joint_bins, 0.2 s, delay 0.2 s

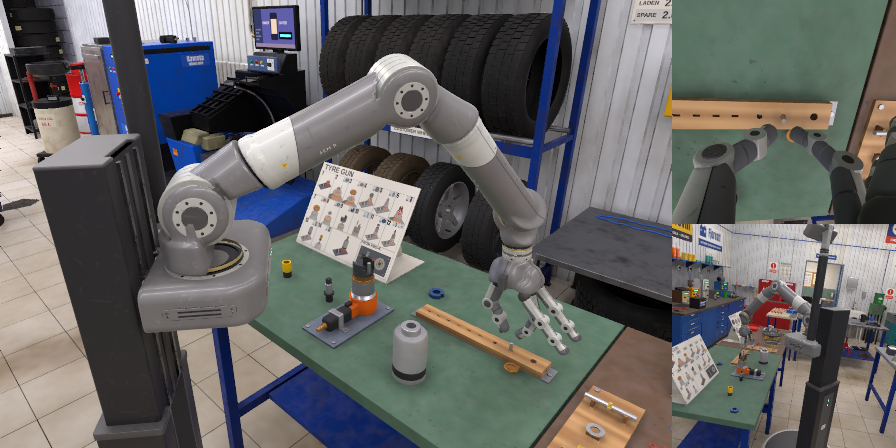R joints -2 58 11 82 -34 47 63, 699 86 85, 5 -7 -100, 62 -78 8, 15, tips 0 -21 176, 30 125 157, 0 18 178, -30 124 157. Torso joints 919. Base. Camera 229 -784 752, 8 91 -40, 100 -9 -2

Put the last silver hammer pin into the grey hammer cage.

128 129 128 128 128 128 128 25 128 128 128 128 128 128 128 128 128 128 128 128 128 128 128 128
